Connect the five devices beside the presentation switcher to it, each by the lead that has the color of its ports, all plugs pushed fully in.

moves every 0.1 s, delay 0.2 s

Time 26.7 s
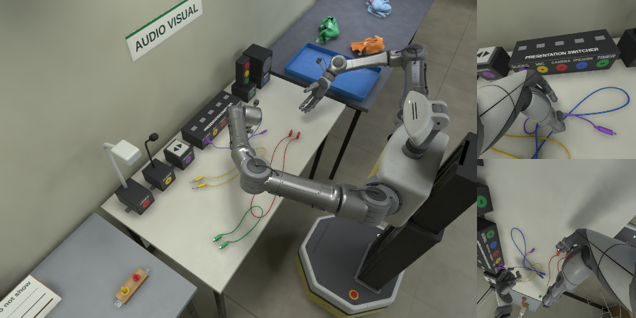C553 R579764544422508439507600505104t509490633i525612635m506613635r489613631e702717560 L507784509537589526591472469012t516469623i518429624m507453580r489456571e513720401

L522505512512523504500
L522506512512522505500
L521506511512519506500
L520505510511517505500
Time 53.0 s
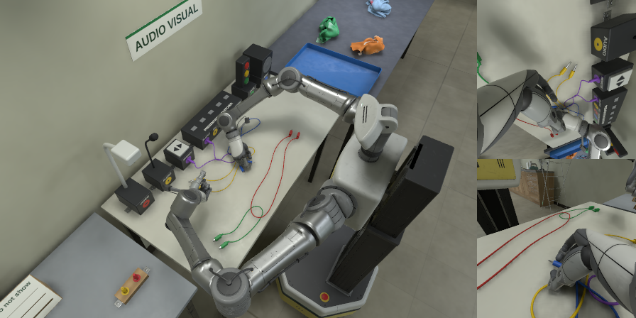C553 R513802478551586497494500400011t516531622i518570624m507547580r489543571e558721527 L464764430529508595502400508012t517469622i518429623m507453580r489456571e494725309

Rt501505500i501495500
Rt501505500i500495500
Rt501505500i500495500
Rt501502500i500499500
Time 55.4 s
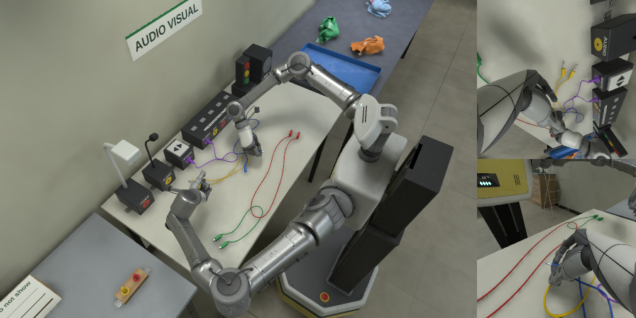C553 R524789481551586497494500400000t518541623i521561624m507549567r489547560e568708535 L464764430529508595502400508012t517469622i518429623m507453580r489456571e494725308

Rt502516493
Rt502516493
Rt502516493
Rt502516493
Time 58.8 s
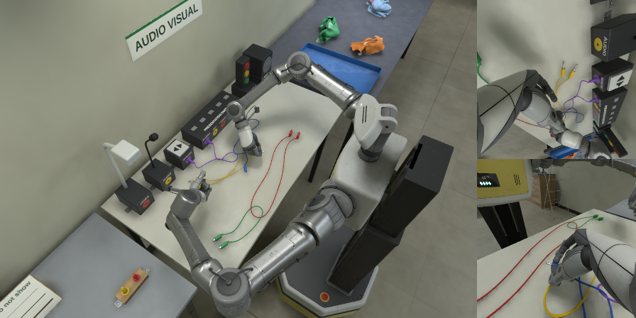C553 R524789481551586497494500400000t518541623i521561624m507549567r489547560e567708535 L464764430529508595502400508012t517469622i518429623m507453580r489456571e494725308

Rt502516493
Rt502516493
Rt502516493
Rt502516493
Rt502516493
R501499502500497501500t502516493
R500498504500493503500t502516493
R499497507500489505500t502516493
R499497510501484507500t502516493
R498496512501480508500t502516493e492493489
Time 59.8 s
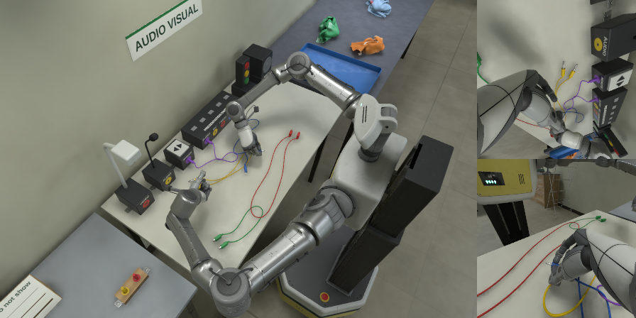C553 R524788482549587500500500400000t518541623i521561624m507549567r489547560e567708535 L464764430529508595502400508012t517469622i518429623m507453580r489456571e494725308

R497496514501477509500t502517492i501484491
R497496515501476510500t502520490i501481489
R497496516501475510500t503523489i503478487
R497496516501475509500t503523489i504479487
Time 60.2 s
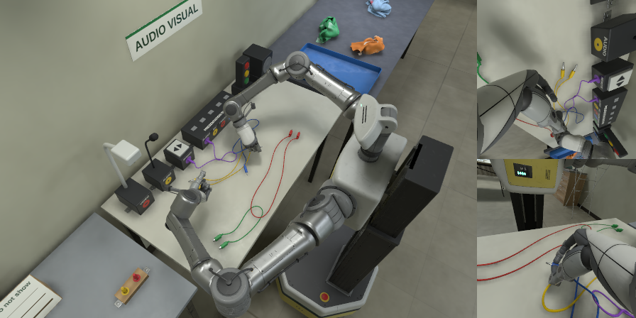C553 R522787488537592514528503404000t518541623i520560624m507549567r489547560e565706532 L464764430529508595502400508012t517469622i518429623m507453580r489456571e494725308

R497497516502475509500t503524488
R498497516502475508500t503527486i505476484
R498497516502474507500t504529484i506474482
R497497517502474506500t504532482i506471479
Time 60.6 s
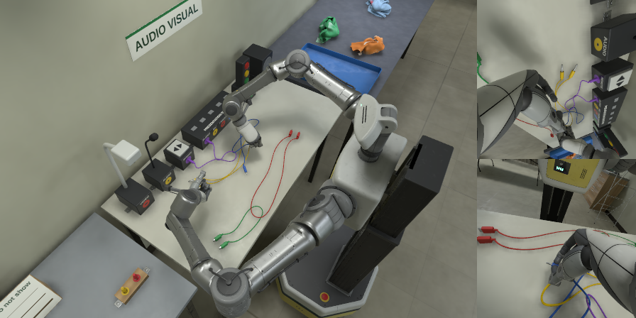C553 R519787495517595525559510420000t518541623i519560624m507549567r489547560e564702530 L464764430529508595502400508012t517469622i518429623m507453580r489456571e494725308

R497498517502474506500t504532482
R497499518502474505500t504532482i506471479e498491494
R497499518503474504500t504531482
R497499518504475503500t504531482
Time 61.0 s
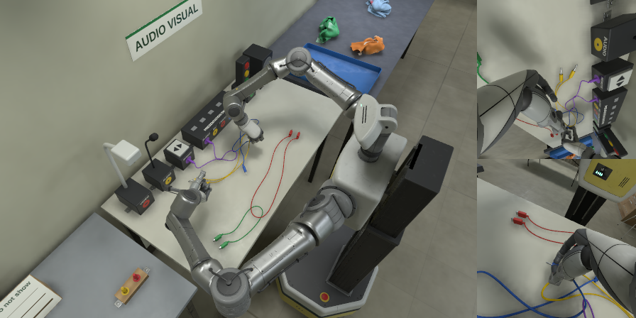C553 R517786502498595530583518447000t518542623i520560624m507549567r489547560e564699528 L464764430529508595502400508012t517469622i518429623m507453580r489456571e494725308

R497499518504474503500t504531482i506471479
R496499518504474502500t504531482
R496499519504474502500t504531482
R496499519505475501500t504531482
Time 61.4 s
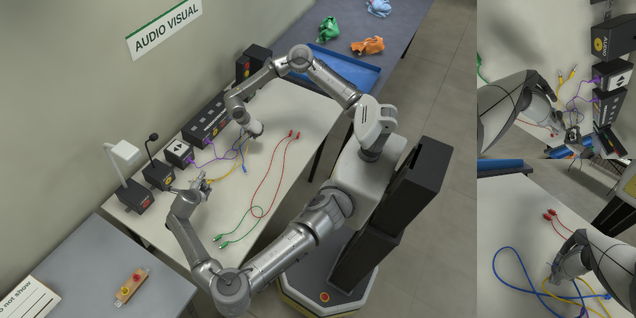C553 R515786510483594531595524481000t518542623i519560624m507549567r489547560e564694527 L464764430529508595502400508012t517469622i518429623m507453580r489456571e494725308

R496498519506475500500t504531482
R495498519507475499500t504531482
R495498519508475499500t504531482
R495498520509475498500t504531482e500491494
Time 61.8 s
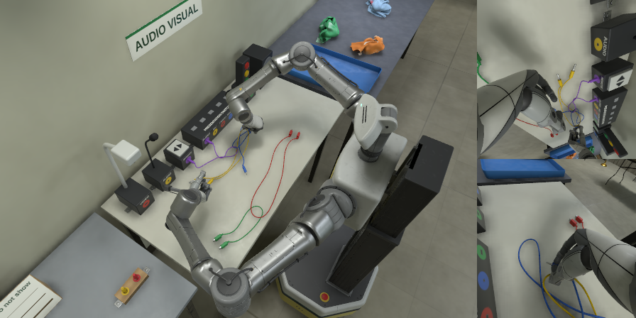C553 R512786517471591529595524518000t518542623i519560624m507549567r489547560e566691526 L464764430529508595502400508012t517469622i518429623m507453580r489456571e494725308

R495498520509475497500t504531482e499490493
R495498520510476496500t504531482
R495498520511476496500t504531482
R493501522511478496500t504532482
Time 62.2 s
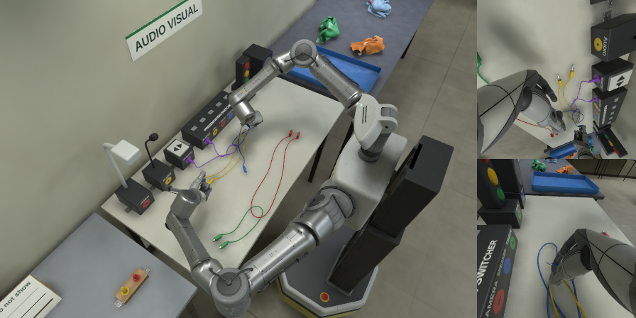C553 R509785525465589528583517553000t518542623i519560624m507549567r489547560e566687525 L464764430529508595502400508012t517469622i518429623m507453580r489456571e494725308

R490506523510480497500t504532482
R485513523508485497500t504532482
R480520520505491499500t504532481
R479520517t504532481
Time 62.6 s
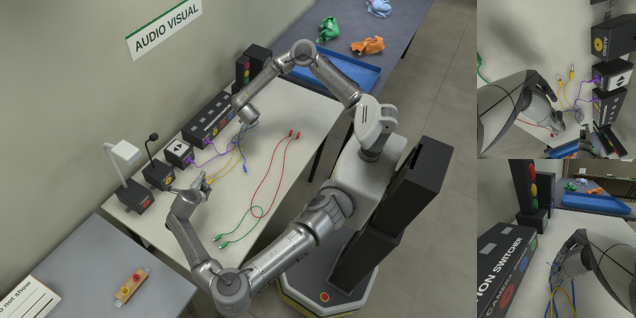C553 R505787534461587529563503577000t518542623i519560624m507549567r489547560e566685523 L464764430529508595502400508012t517469622i518429623m507453580r489456571e494725308

R482514513t504532481
R488506509t504532481
Rt504532481
R500499501t504530483i506472481
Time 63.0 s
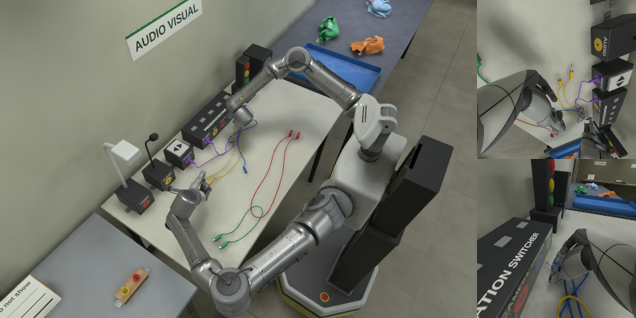C553 R497794541461587529560500580000t518542623i519560624m507549567r489547560e561693523 L464764430529508595502400508012t517469622i518429623m507453580r489456571e494725309

R501499500t503525487i505477485m500500499r500500499
Rt502520490i503482489m500501498
R500499501499499499500t502516492i503485492m500500499
R498498501498497498500t502516492m500500501
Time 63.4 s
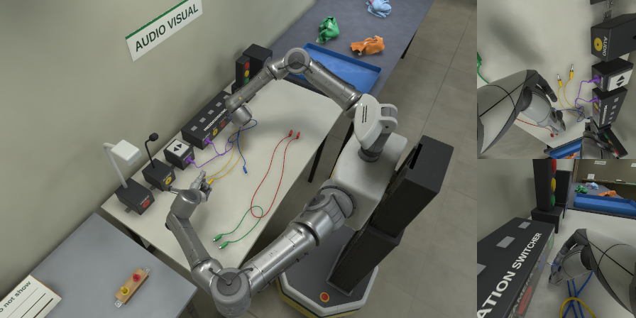C553 R496794542460587530560500580000t518541623i519560624m507549567r489547559e561694523 L464764430529508595502400508012t517469622i518429623m507453580r489456571e494725308

R497498501498497497500t502516493r500500501
R497498502499498498500t502517493
R497499502499499499500t502517493
R497499502
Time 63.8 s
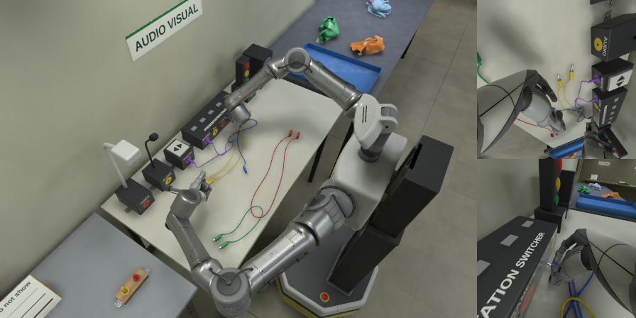C553 R495794542462589526557500582000t518541623i522560624m507549567r489547560e561694523 L464764430529508595502400508012t517469622i518429623m507453580r489456571e494725308

R498499502t503518491i501483490
Rt503521490i501480488
Rt504524487i504477485
Rt503519491i503482490
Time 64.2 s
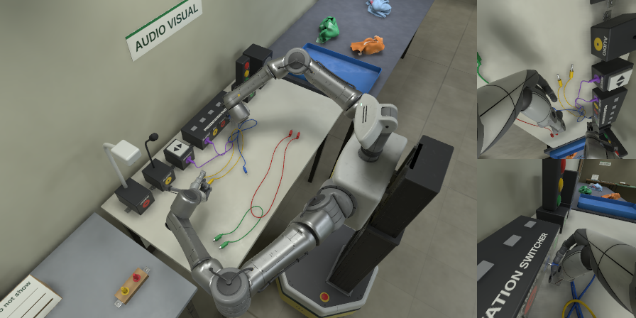C553 R493793542462589526557500582000t518541623i519561624m507549567r489547560e561695523 L464764430529508595502400508012t517469622i518429623m507453580r489456571e494725309

Rt503520490
R500499501t503518491i503483490
R498498501t503521490i502480488
R497498502t504524487i504477485
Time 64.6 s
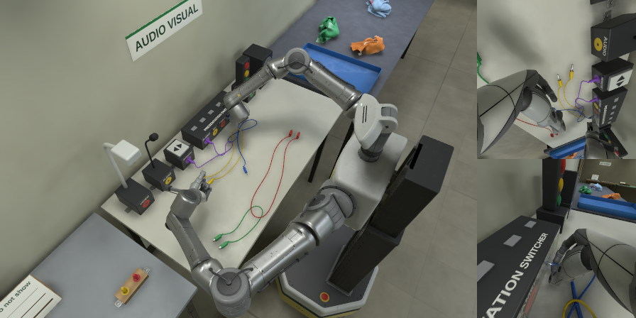C553 R493793543462589526557500582000t518541623i521561625m507549567r489547560e561695523 L464764430529508595502400508012t517469622i518429623m507453580r489456571e494725308

R496498504t504527485i505475483
R496499504t505530483i506473481
R496499504t505532481i507471479
R496499504t505532480i507471478
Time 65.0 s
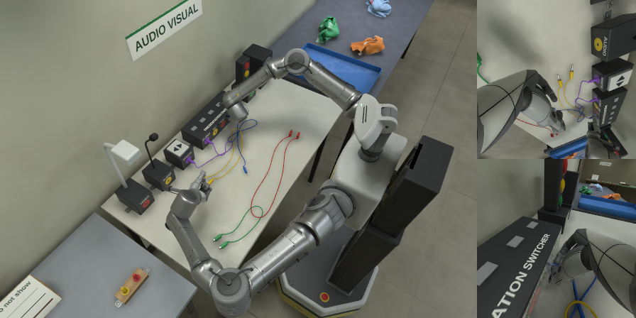C553 R492793543463589526557500582000t518541623i519561624m507549567r489547560e561695523 L464764430529508595502400508012t517469622i518429623m507453580r489456571e494725309

R495500504t505532480
R495500504t505532481
Rt505532481i507471479
Rt505532481
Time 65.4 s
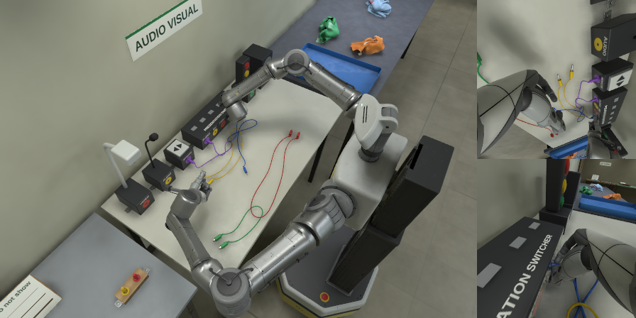C553 R491793544463589526557500582000t518541623i519561624m507549567r489547560e561696523 L464764430529508595502400508012t517469622i518429623m507453580r489456571e494725309

Rt505532481
Rt505532481
Rt505532481
R500499501t505532481
R503499499t505532481
Rt505533481
R503499499t505533481
Rt505532481
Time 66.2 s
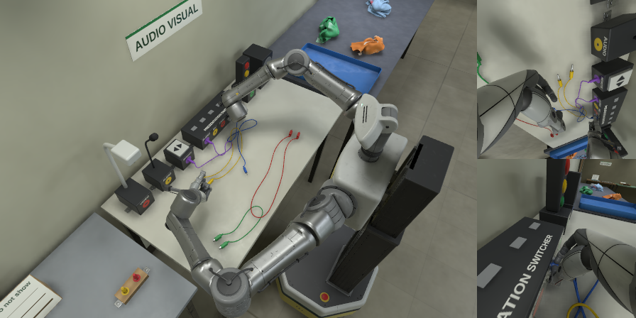C553 R491793544462589526557500582000t518541623i519561624m507549567r489547560e561696523 L464764430529508595502400508012t517469622i518429623m507453580r489456571e494725309

Rt504530483i506473481
Rt504524488i505478486
R502499499t501509497i501492496
R501499500t500499500i500501500
hold
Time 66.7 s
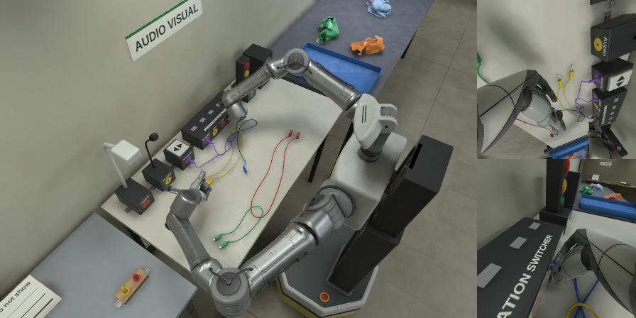C553 R491793544462589526557500582000t518541623i519561624m507549567r489547560e561696523 L464764430529508595502400508012t517469622i518429623m507453580r489456571e494725308

Rt500499500i500501500
Rt500499500
R501498500t500497500i500503500
R503489499t499493499i499507499m500499504r500498503
R507478496t499491499i499510499m500499506r500499505
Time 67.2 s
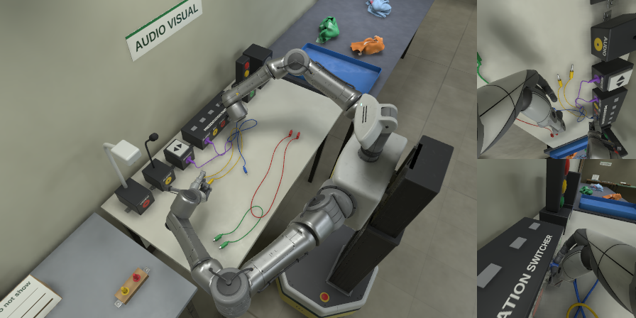C553 R491793544462589526557500582001t518539623i519563624m507549567r489547560e561696523 L464764430529508595502400508012t517469622i518429623m507453580r489456571e494725308

R518470489t499493499i499507499m500500506r500499506
R528468481500499499500i499503500m500500506r500499506e515468498
R528470472498493498500m500499506r500499505
R520476465496487498500i500499500m500499505r500498504
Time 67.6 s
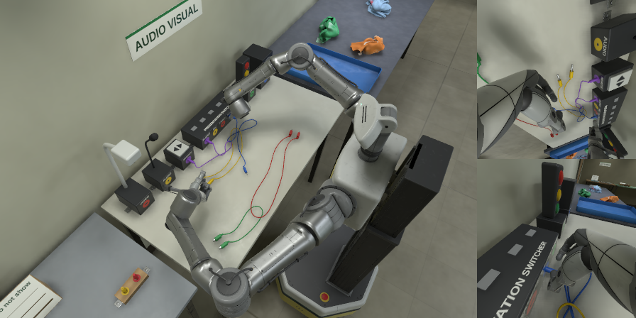C553 R495784541462589526557500582014t516530622i518572623m507548574r489545566e564690524 L464764430529508595502400508012t517469622i518429623m507453580r489456571e494725308

R506487465495481497500i500499500
R493497469494477496500
R485503470493475496500m500500501
R483503471493475497500
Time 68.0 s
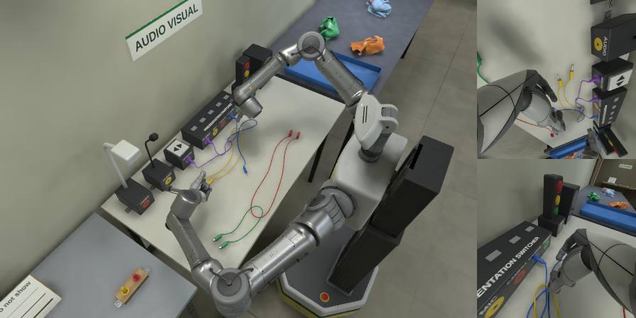C553 R501776527461591513539503592014t516529622i518572623m507547579r489543571e571678523 L464764430529508595502400507012t517469622i518429623m507453580r489456571e494725308

R483502469494474498500
R483502469495474499500
R483503467496474500500e497506501
R482504467496474502500e496506500
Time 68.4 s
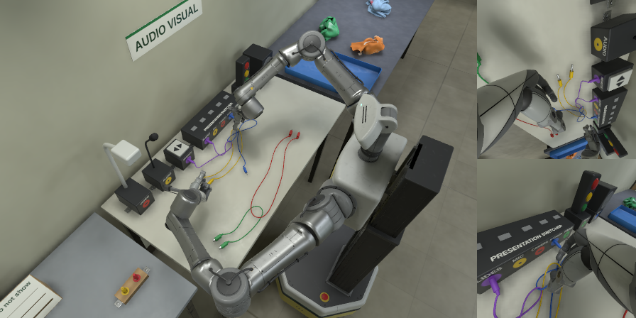C553 R493778514464593492504510599014t516529622i518572624m507547580r489543571e572678525 L464764430529508595502400508012t517469622i518429623m507453580r489456571e494725309

R482503466497474503500
R482503466498474505500
R481503464499474506500
R480504463500474507500
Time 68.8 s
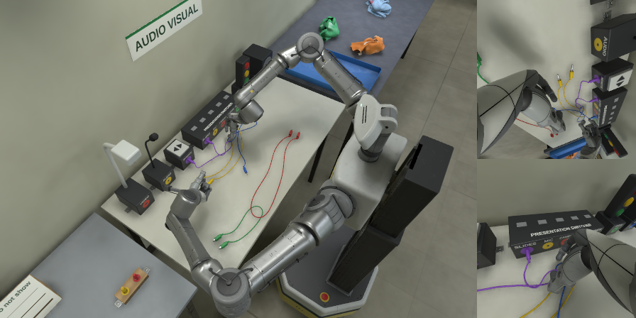C553 R485780500469592476469514594014t516529622i518572624m507547580r489543571e570680525 L464764430529508595502400508012t517469622i518429623m507453580r489456571e494725309

R480504463500475508500
R481503464501477509500
R484503468501480509500e488511493
R487503472501483508500e489510493
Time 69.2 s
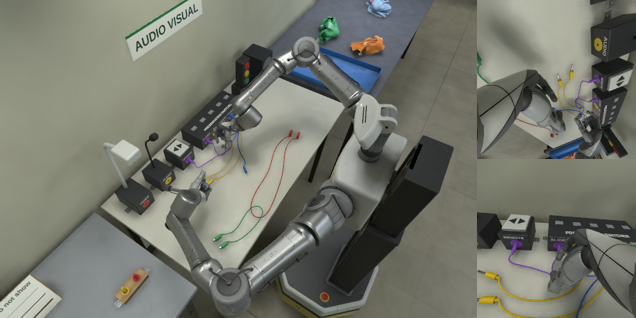C553 R477781484471589466437509577014t516529622i518572624m507547580r489543571e567684524 L464764430529508595502400508012t517469622i518429623m507453580r489456571e494725309

R490502479500487506500e491509495
R493501486500491504500
R497500493500495503500
hold
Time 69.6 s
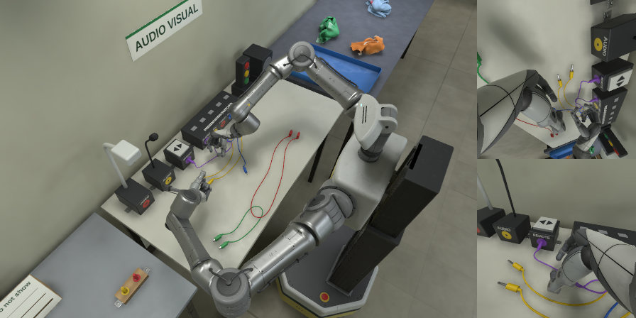C553 R471782474471587461421501561014t516529622i518572624m507547580r489543571e563688521 L464764430529508595502400508012t517469622i518429623m507453580r489456571e494725309

hold
hold
B497503500
B489513500
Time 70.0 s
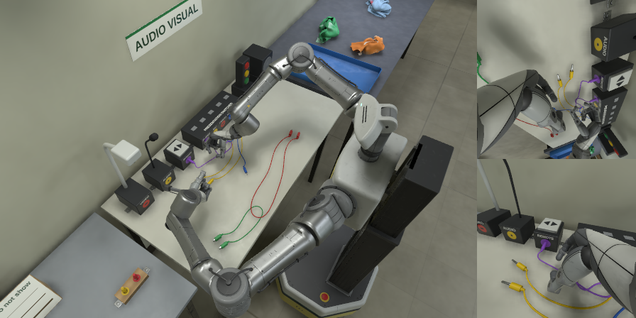C553 R470782473471587460419500559014t516529622i518572624m507547580r489543571e562689521 L464764430529508595502400508012t517469622i518429623m507453580r489456571e494725309

B479525500
B473532500
B474530501
B483520501
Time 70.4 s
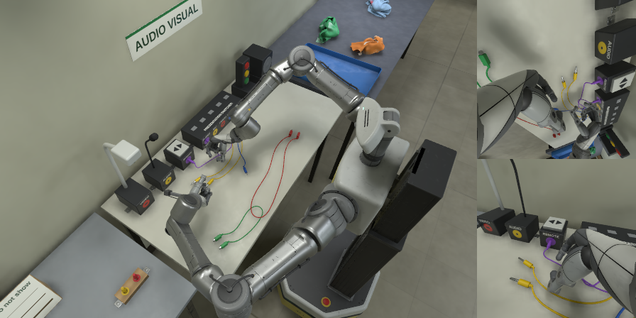C553 R471783465471586459419500559014t516529622i518572624m507547580r489543571e563689515 L465764422529508595502400508012t517469622i518429623m507453580r489456571e495725302

hold
hold
hold
hold
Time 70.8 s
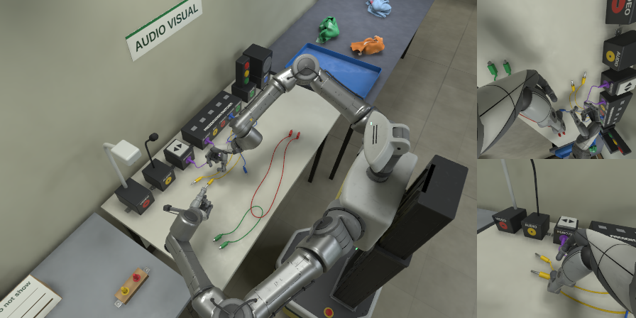C553 R472782454471587460419500559014t516529622i518572624m507547580r489543571e564689503 L466764412529507595502400507012t517469622i518429623m507453580r489456571e496725291

L502498495
hold
hold
hold
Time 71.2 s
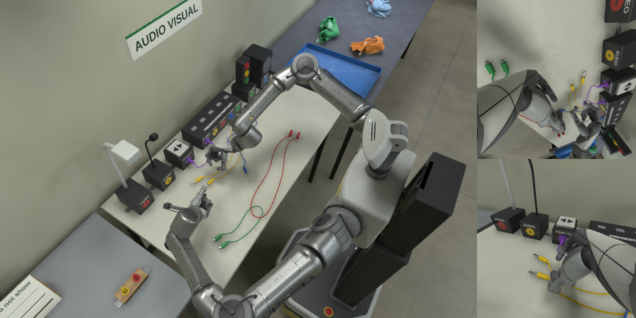C553 R472782455471587460419500559014t516529622i518572624m507547580r489543571e563689504 L466764412529508595502400507012t517469622i518429623m507453580r489456571e496725291

hold
hold
R499508495
R495519491
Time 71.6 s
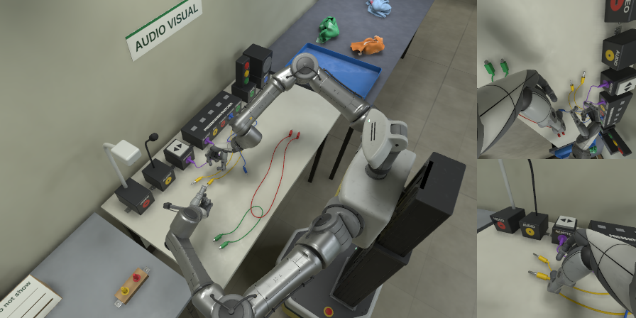C553 R472783455471587460419500559014t516529622i518572624m507547580r489543571e564689504 L466764413529508595502400508012t517469622i518429623m507453580r489456571e496725291

R492528488
R492531487499500501500
R494529490
R497525494
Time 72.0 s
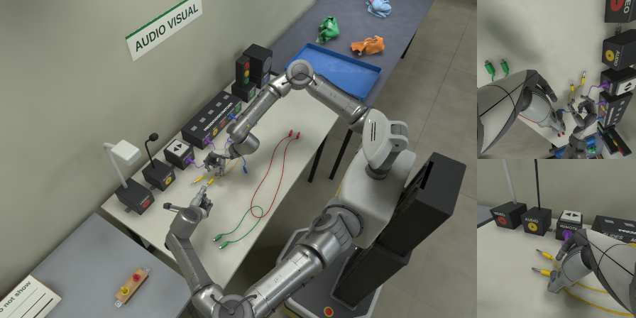C553 R469791452471587460419500559014t516529622i518572624m507547580r489543571e560695502 L466764412529508595502400508012t517469622i518429623m507453580r489456571e496725291

R500518497
R502514499
R501507500
hold
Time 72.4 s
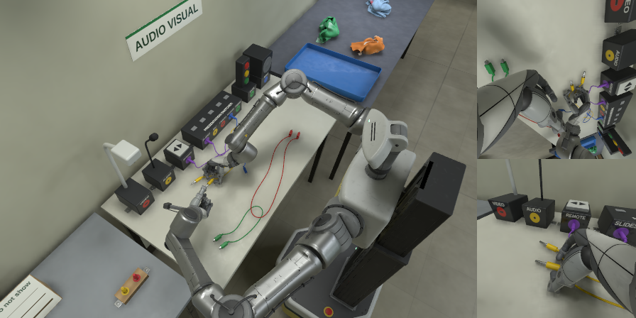C553 R468801449470586459419500559014t516529622i518572624m507547580r489543571e555705500 L466764412529508595502400508012t517469622i518429623m507453580r489456571e496725291

hold
hold
R502500501t500502500i500498500
Rt501504500i501495500
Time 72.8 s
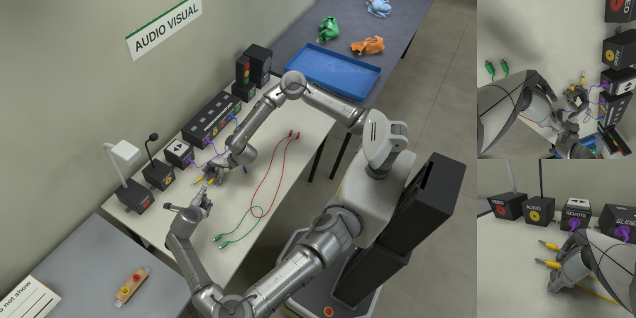C553 R468802449470586459419500559014t516529622i518572623m507547580r489543571e555706500 L466764412529508595502400508012t517469622i518429623m507453580r489456571e496725291

hold
Rt501504500i501495500
Rt500504500i500496500
Ri500496500
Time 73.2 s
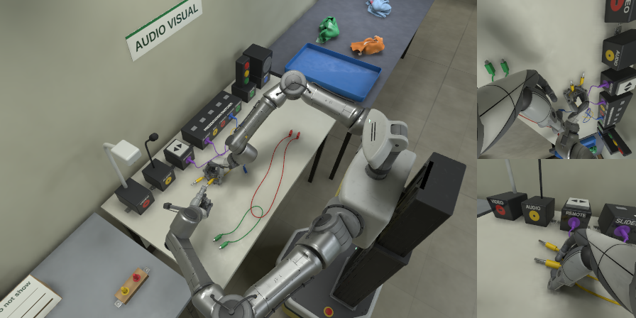C553 R468802449470586459419500559008t517533622i519567623m507547580r489543571e555706501 L466764412529508595502400508012t517469622i518429623m507453580r489456571e496725291

Rt500504500i500496500
Rt500504499i500496498
R502495500t501516494i503484492m500500497r500501498e498495495
R502489500t503526488i506475484r500500497e500490496
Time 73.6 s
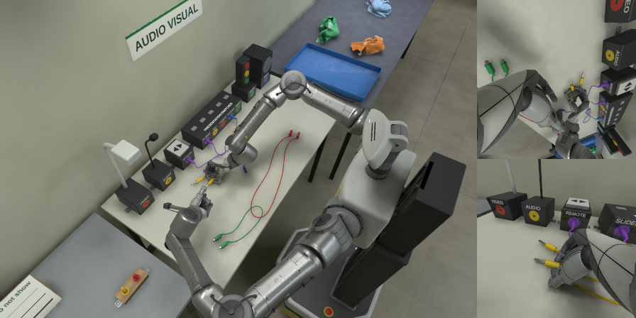C553 R468802449470586459419500559003t517536622i519564624m507547580r489543571e555706501 L466764412529508595502400508012t517469622i518429623m507453580r489456571e496725291

R501481500t502521492i504480489m500500496r500500497
R501477500t501514495i503486493m500500497r500500497
R501473500t501513496i502488494m500500497r500500497
R502472500t501513496i502487494m500500497r500501497
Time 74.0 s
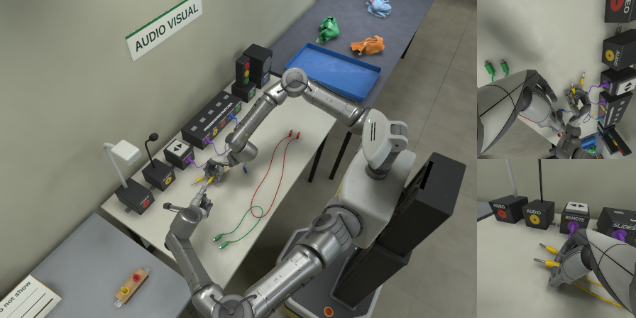C553 R468797449470586459419500559000t518538621i519562623m507547576r489543568e556703500 L466764412529508595502400508012t517469622i518429623m507453580r489456571e496725291

R502481501t501513495m500500497r500501497
R501492500t501513495m500500497r500501497
Rt501513495m500500497r500501497
Rt501513495i501487493m500500497
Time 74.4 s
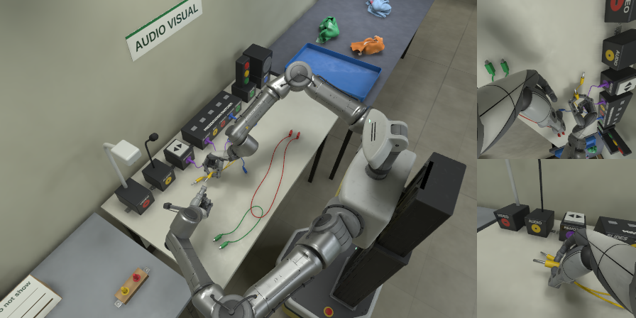C553 R468789449470586459419500559001t518538622i520562623m507547572r489545564e558695500 L466764412529508595502400508012t517469622i518429623m507453580r489456571e496725291

R502499501500501500500t501513495m500501498r500501498
R504498505499504500500t501513495m500501498r500501499
R506498509499508499500t501513495m500501499
R509498515499513499500t501513495
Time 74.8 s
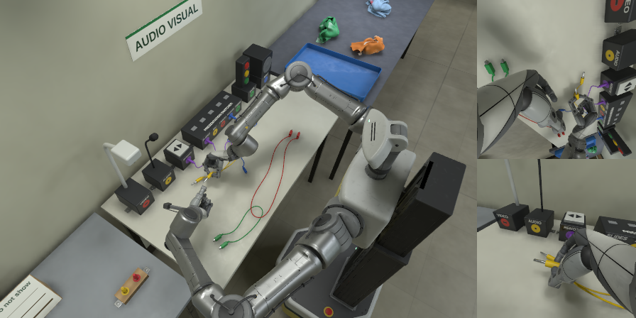C553 R468789449470586459420500560001t518538622i519562623m507548569r489546561e558695500 L466764412529508595502400508012t517469622i518429623m507453580r489456571e496725291

R512498519499518499500t501513495
R514498523498521498500t501515495i503485492
R515498525498524498500t501518493i503483490e501496499
R515498526498525498500t501521491i504480488
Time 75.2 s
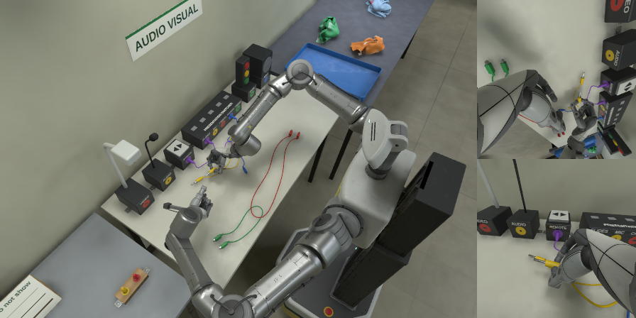C553 R471788456463586464433502575001t518538622i519562623m507548568r489546560e559695502 L466764412529508595502400508012t517469622i518429623m507453580r489456571e496725291

R515498526498526498500t502523490i502478486
R515497527499526498500t502526488i500476484
R515497527499526498500t503528486i504473481
R515497527500526498500t503528486
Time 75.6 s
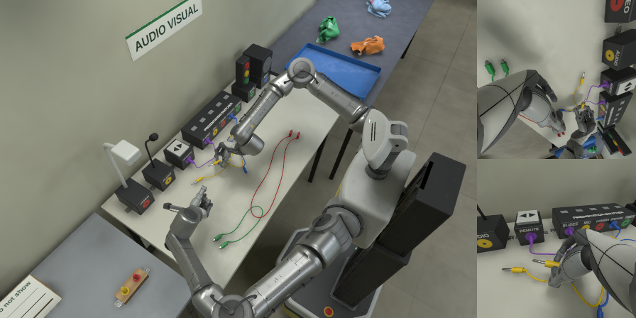C553 R477787467455586476463507593001t518538622i520562623m507548568r489546560e561693502 L466764412529508595502400508012t517469622i518429623m507453580r489456571e496725291

R515498527500526498500t503528486
R515498527501526498500t503528486
R514498528501526499500t503528486
R514497528502526499500t503528487
